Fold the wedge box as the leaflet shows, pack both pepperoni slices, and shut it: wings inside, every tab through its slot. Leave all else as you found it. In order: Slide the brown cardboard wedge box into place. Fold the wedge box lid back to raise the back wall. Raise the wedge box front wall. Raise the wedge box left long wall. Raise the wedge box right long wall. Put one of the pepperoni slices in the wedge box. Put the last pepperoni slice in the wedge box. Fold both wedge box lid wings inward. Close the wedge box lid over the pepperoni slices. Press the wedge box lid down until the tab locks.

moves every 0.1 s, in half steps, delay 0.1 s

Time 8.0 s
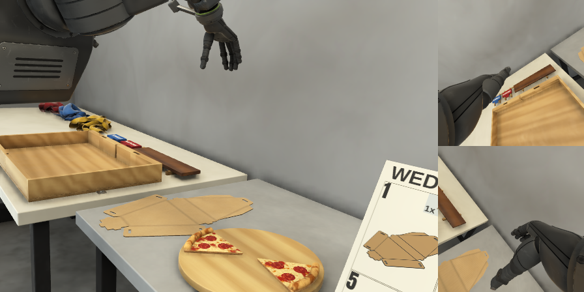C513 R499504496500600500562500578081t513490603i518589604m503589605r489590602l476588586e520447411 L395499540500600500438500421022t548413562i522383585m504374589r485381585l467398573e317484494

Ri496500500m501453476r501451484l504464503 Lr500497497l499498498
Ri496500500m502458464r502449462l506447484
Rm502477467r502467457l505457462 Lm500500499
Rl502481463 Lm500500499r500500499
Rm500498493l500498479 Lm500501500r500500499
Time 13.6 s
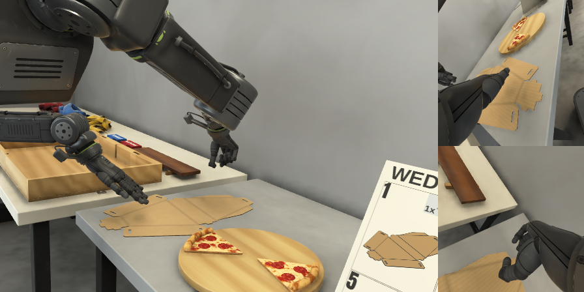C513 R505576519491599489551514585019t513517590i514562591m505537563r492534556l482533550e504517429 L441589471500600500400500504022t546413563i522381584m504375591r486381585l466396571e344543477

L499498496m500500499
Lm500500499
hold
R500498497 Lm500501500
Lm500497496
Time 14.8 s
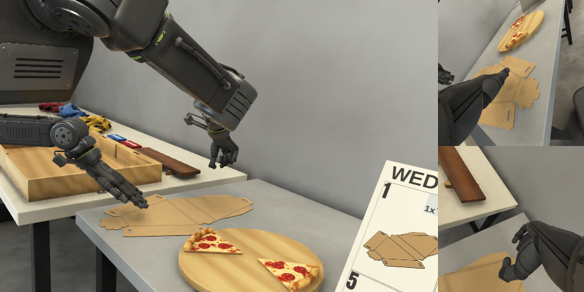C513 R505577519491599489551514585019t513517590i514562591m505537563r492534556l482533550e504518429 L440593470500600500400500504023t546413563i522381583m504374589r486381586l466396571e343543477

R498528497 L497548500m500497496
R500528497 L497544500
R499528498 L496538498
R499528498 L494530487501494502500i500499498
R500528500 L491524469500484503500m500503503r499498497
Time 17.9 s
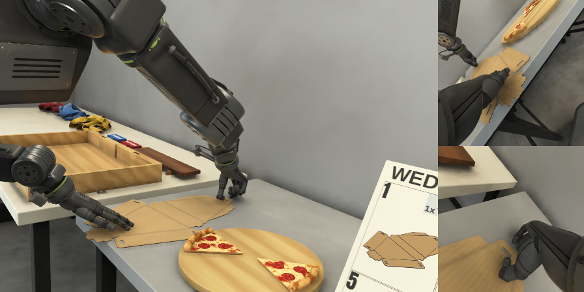C513 R513597513490599490560514579019t513517590i514561590m505537563r492534556l482533550e499525428 L436602449505600502406505465027t546413563i523379581m504368582r485378581l466396571e338547438

Lm500518517
Li499504504r500505505
Ri499500502 Li499504505r501506506
R498504494 Li498504505m500518516r501505505
R494504489i499501502 Li498503504m500517516r501505504
R488504484 Lm500518516
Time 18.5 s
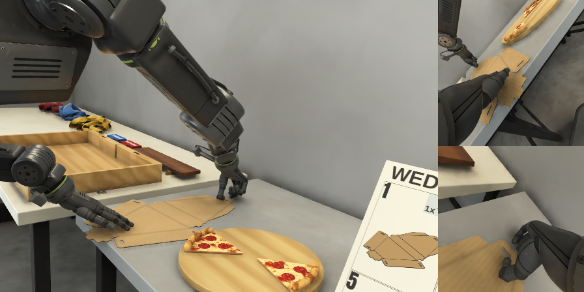C513 R513597513490599491560513579019t513517590i514560591m505537563r492534556l482533550e499525428 L436602449505600502406506465026t546413563i523380582m503369584r485379583l466396571e338547438

R485504481e515504483 Li499503503m500519517
R484504482
R486504486 Li499503503r501504504
R489500489 Li499502502m501520517
R491498492497500502500 Lm501520518
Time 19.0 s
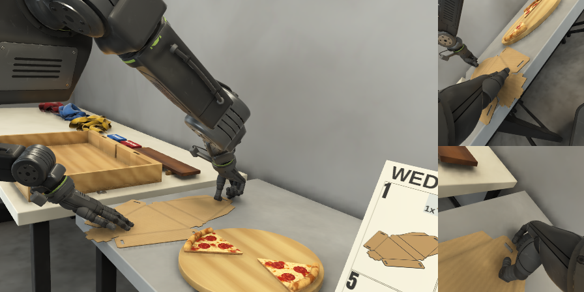C513 R511597511490599491561513578020t513517590i514562591m505537563r492534556l482533550e501526425 L436602449505600502406506465026t546413563i522380582m503370584r485379582l466396571e338547438

R495492494495500504500 Lm501521518
R496484495494500505500i500496501
R496472495492500506500i500495500 Lr501503504
R496460495492500509500i500494499 Lm501522518
R494448492492500509500i501493498 Lr501504505
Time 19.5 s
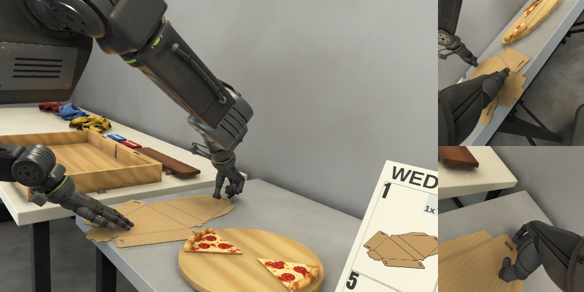C513 R511595510488599488560516578022t514517590i513566594m505537563r492534556l482533550e503525424 L436602449505600502406506465025t546413563i523380582m504370584r485379582l466396571e338547438

R490438490493500508500i501492497 Li498501501m501523519
R483426485i501491497
R478418479i501490496 Lr501503504
R470414472i502489496e540478473 Lr501503503
R464414467i502488496e541472475 Lm500523519
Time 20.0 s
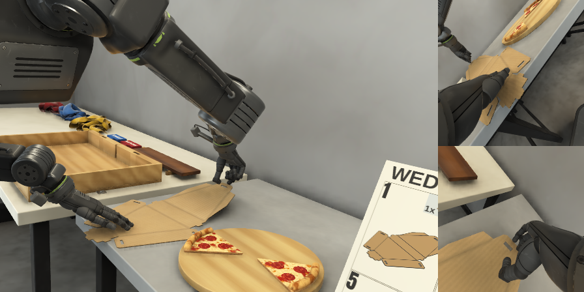C513 R509583508484598485560521577022t514517590i513566593m505537563r492534556l482533550e508522422 L436602449505600503406506465025t546413563i522380582m504370584r485379583l466396571e338547438

R460422463e544464478 Li499500501
R459430461i501490498e542458482 Lr500502502
R460444463e537456486 Lm500523518r500502501
R464456467e533454490 Li501499499r500502501
R473472475i500497501e523464494 Li501500500r500502500
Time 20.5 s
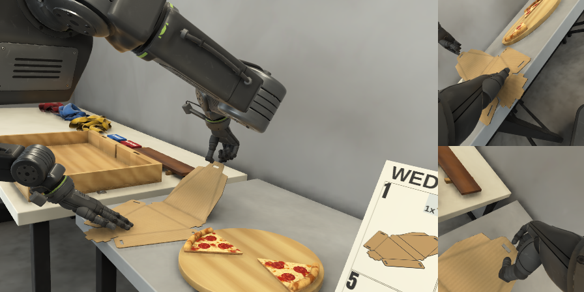C513 R503568502485598486560521577017t513517590i515557589m505537563r492534556l482533550e516515417 L436601449506600503406506465025t546413563i521380582m504371585r486380584l466396571e338547438

R482484484 Li501500499r500501500
R490494490i499500502 Li501499498r500502500
Ri499501502 Lm500524519
Ri499502502 Li501500500
Ri499503502 Li500501501r500500499
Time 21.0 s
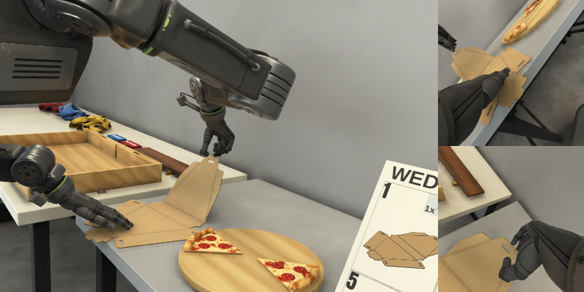C513 R500564500484598485560521577017t513517590i514556590m505537562r492534556l482533550e519510416 L436602449505600503406506465026t546413563i522379580m504370584r485380582l466396571e338547438

Lm500525520r500499499
Ri499502501
Lr500500502
R503500498500496500500 Lm500526520r500500501
R519492498500486497500e512482493 Li500501501
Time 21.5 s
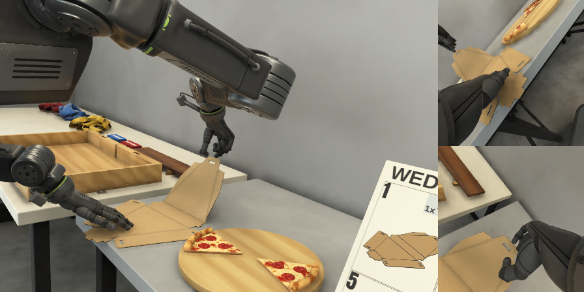C513 R500564499484598485560522577020t513517590i514562592m505537562r492534556l482533550e519510416 L436602449505600502406506465026t546413563i523379581m504370584r485378581l466396571e338547438

R539492492505468493500e524478476 Li500500501m499527521
R560498476510444487500e539476443 Li500501501r500501501
R573512457515422483500i500500499 Li500500501
R584528441517404479500 Li500499499r500501502
R589542432520396477500 Li499500500
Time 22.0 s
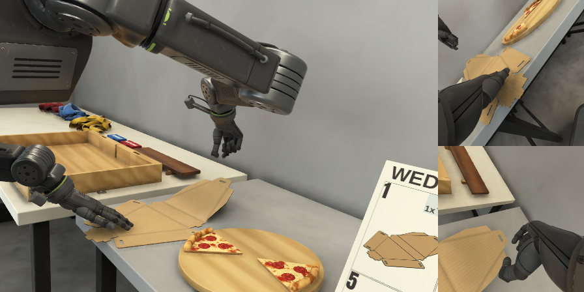C513 R507564497493599486541516590019t513517590i514561592m505537562r492534556l482533550e524507410 L436602449505600502406506465026t546413563i523379581m504370584r485379582l466396571e338547438

R591556428521392478500 Li500500499r500500501
R591568425521392478500
R591576428521396478500 Li501500500r500500499
R588578433523402477500 Li500500501m500527521
R580572440521412478500
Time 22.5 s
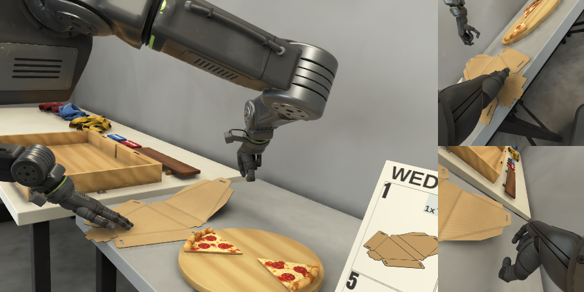C513 R525574484512599500473503596019t513517590i514561591m505537562r492534556l482533550e530506392 L436602449505600503406506465026t546413563i523379580m503370584r485378582l466396571e338547438

R566560451518428484500
R542540469511452489500
R520522484508474494500
hold
hold
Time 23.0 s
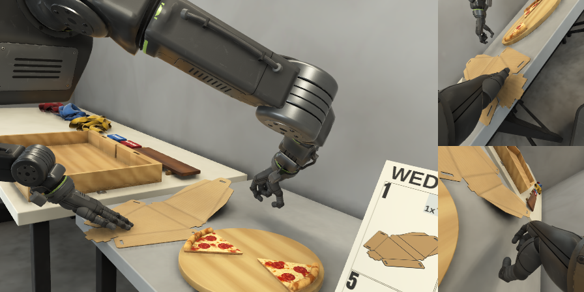C513 R537585476518597517434499575019t513517590i514561591m505537562r492534556l482533550e528513387 L436601449505600503406506465026t546413563i522379581m503371585r485379583l466396571e338547438

Lr500499498
Lr500499498
Lm501527521r500499497
Lr500499497
Lr500499496
R498500504 Lm501528521r500498495
Lr500498495
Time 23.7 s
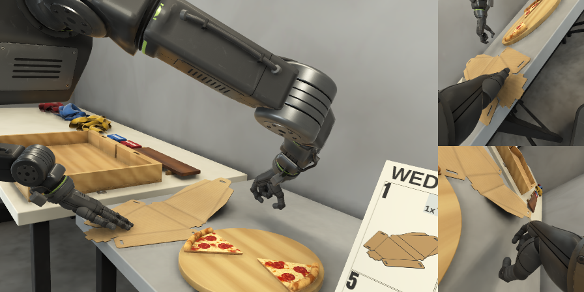C513 R537585475519596518433499574019t513517590i514561591m505537562r492534556l482533550e528513387 L436602449505600503406506465026t546413563i522379581m504370585r485378582l466396571e338547438

Lr500500501
Lr500499501
Lr500501502
Lr500502502
hold
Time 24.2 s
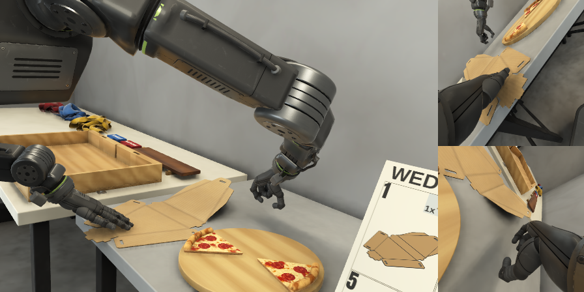C513 R537585476519596518433499574019t513517590i514561591m505537562r492534556l482533550e528513387 L436602449505600503406506465026t546413563i522379581m504370585r485377580l466396571e338547438

hold
Rt506503502i500504502m500500502 Lm500528521
Rt526516502i500518507m499503518r500499507l500499502
Rt539533495i502540503m498532541r498511532l499502518
Rt537547482i504551490m498577531r495549544l492522535
Rt516552471i507535487m499584507r494584520l485560526
Rt495542474i507516490m500558485r496573498l483566504
